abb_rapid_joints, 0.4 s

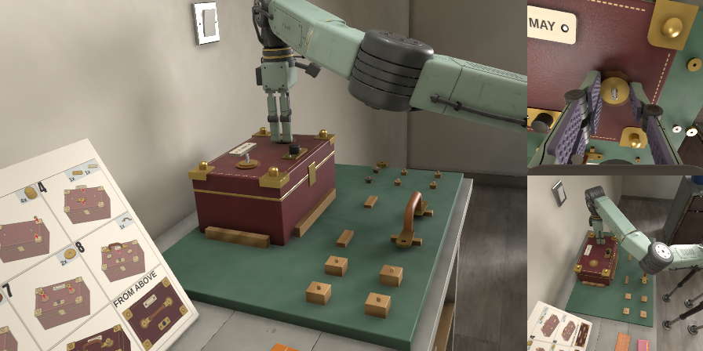R joints -39 107 80 78 75 103 126, 793 -21 966, 0 0 -100, 19 -98 0, 31. Torso joints 592. Camera 333 851 1223, 48 -81 -34, -87 -48 -8
MoveAbsJ [-39.2,107.1,79.9,78.5,74.8,102.9,126.2], vmax, fine, tool0;
g_MoveTo 31.0;
Set_torso [592.2];

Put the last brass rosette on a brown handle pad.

g_MoveTo 41.2;
